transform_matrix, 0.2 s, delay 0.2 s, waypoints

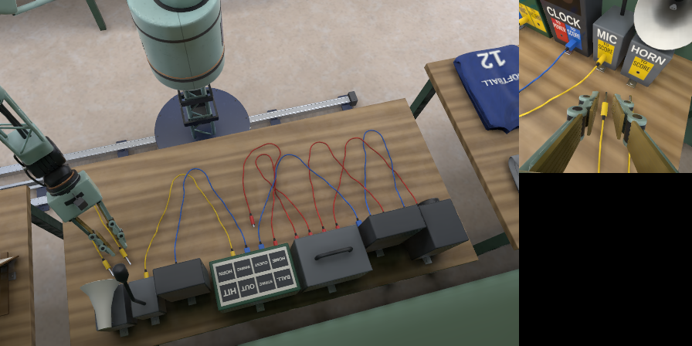R -340 -680 75, 26 -59 -76, -92 -39 0, 26. Base. Camera -7 -1044 1302, 12 37 -92, 97 -25 2
matrix: 0.300 -0.919 0.257 -0.340 -0.703 -0.395 -0.592 -0.680 0.645 -0.003 -0.764 0.075; gripper: 0.026
base: 0.000 0.000 0.000

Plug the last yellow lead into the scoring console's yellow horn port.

matrix: 0.299 -0.920 0.254 -0.341 -0.705 -0.392 -0.590 -0.680 0.643 -0.003 -0.766 0.060
base: 0.000 0.000 -0.001
